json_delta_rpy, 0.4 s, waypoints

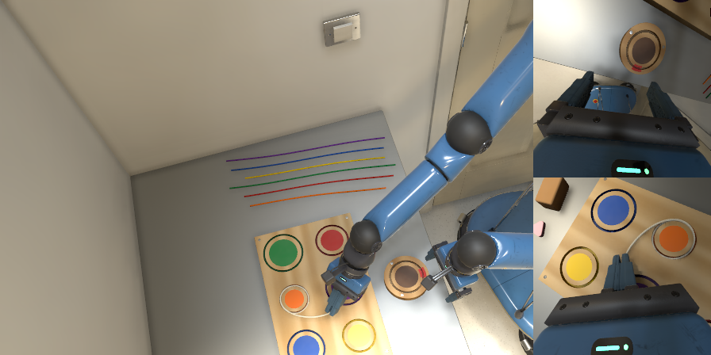R 779 -11 838, 58 29 -77, 45 -89 0, 3. L 525 53 901, 15 -16 -98, -6 -99 15, 94. Camera 894 424 2384, -7 -48 -88, -90 40 -15

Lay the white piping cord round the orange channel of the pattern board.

{"right": {"position": {"x": -0.1, "y": 0.1, "z": 1.1}, "rotation": {"roll": 0.0, "pitch": 0.1, "yaw": 0.0}, "grip": 0.20}}
